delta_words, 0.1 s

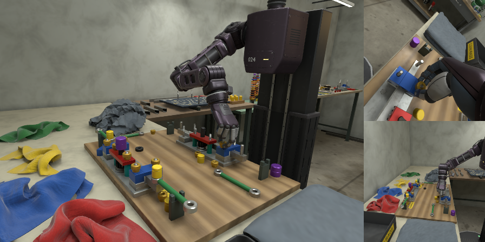R 133 228 648, -11 98 17, 52 20 -83, 15, tips 14 24 105, 20 51 105, 5 52 105, -8 36 47, -18 35 43. Base. Camera 319, 1 25 97, 100 -3 0

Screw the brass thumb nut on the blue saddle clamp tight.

R right 1 ccw 13 close 2t500499500i500501500m500501500r500500500l500500500 B500500500
